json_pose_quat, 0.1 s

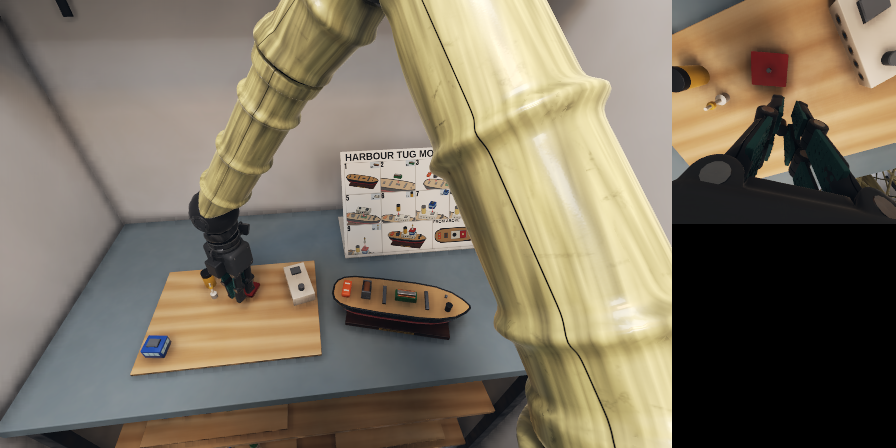R 605 161 82, 1 0 -100, -59 -81 0, 13. Camera 135 -10 660, 76 -8 -65, -11 -99 0
{"arm": {"position": [0.605, 0.161, 0.082], "rotation": [0.001, 0.950, -0.312, 0.005], "gripper": 0.013}}

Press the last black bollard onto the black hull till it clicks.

{"arm": {"position": [0.599, 0.114, 0.102], "rotation": [0.002, 0.948, -0.319, 0.000], "gripper": 0.000}}
